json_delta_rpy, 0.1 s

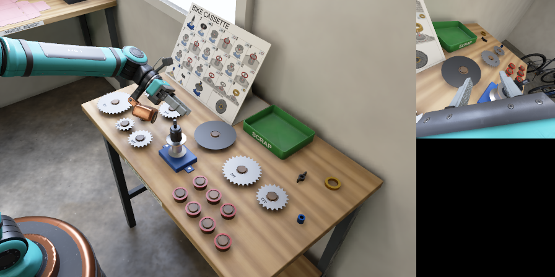R 657 -233 123, 15 -88 -46, -68 -43 60, 61. Base. Camera 97 -847 789, 54 49 -69, 68 -73 0

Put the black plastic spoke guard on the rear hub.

{"arm": {"position": {"x": 5.3, "y": 3.3, "z": -6.1}, "rotation": {"roll": -2.7, "pitch": 7.0, "yaw": 5.7}}}
